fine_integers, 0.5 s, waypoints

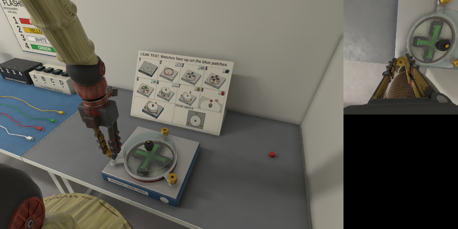R 330 189 901, 0 0 -100, 33 -94 0, 26. Base. Camera 66 -241 1393, 65 45 -61, 56 -83 -3
33036,18866,90079,-30959,-5329,19,2557,0,0,0

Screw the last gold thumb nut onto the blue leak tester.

33244,18847,88628,-30948,-5464,29,0,2,-1,0
